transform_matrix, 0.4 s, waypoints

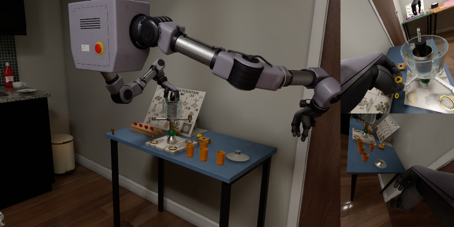R 397 -644 218, -1 5 -100, 73 69 3, 34, tips 14 22 125, 23 70 125, 5 71 125, -11 40 66, -27 38 60. L 509 98 215, -19 -12 -97, -46 89 -2, 14, tips 15 -31 125, 21 -59 126, 5 -60 125, -12 -43 55, -28 -40 51. Base. Camera -743 -930 562, 75 62 -24, 64 -77 1
right matrix: -0.687 0.727 -0.010 0.397 0.726 0.686 0.051 -0.644 0.043 0.028 -0.999 0.218; gripper: 0.034; thumb: 0.014 0.022 0.125; index: 0.023 0.070 0.125; middle: 0.005 0.071 0.125; ring: -0.011 0.040 0.066; little: -0.027 0.038 0.060
left matrix: -0.867 -0.462 -0.186 0.509 -0.446 0.887 -0.123 0.098 0.222 -0.024 -0.975 0.215; gripper: 0.014; thumb: 0.015 -0.031 0.125; index: 0.021 -0.059 0.126; middle: 0.005 -0.060 0.125; ring: -0.012 -0.043 0.055; little: -0.028 -0.040 0.051
base: 0.000 0.000 0.000

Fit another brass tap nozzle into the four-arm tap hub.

right thumb: 0.015 0.022 0.125; index: 0.022 0.070 0.125; ring: -0.012 0.041 0.065; little: -0.027 0.038 0.059
left matrix: -0.865 -0.462 -0.195 0.511 -0.445 0.886 -0.126 0.098 0.231 -0.022 -0.973 0.204; gripper: 0.001; thumb: 0.017 -0.043 0.122; index: 0.021 -0.050 0.123; middle: 0.005 -0.057 0.124; ring: -0.012 -0.042 0.056; little: -0.027 -0.040 0.051
